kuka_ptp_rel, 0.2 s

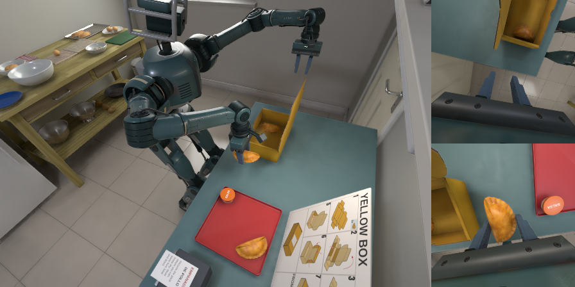R joints 119 44 -119 108 -78 73 58, 461 -194 109, 11 1 -99, 2 -100 -1, 53. L joints 117 39 -104 67 -65 97 -60, 548 260 250, 1 -14 -99, -100 -2 -1, 34. Torso joints 371. Base. Camera 649 -699 755, -36 58 -73, 89 46 -7

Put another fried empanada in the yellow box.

R: PTP_REL {A1 -0.29, A2 -8.29, A3 2.21, A4 -0.24, A5 0.65, A6 -1.14, A7 8.61}
R: GRIP(52.7)
L: PTP_REL {A1 -0.05, A2 -0.08, A3 -0.01, A4 -0.19, A5 0.01, A6 0.03, A7 -0.11}
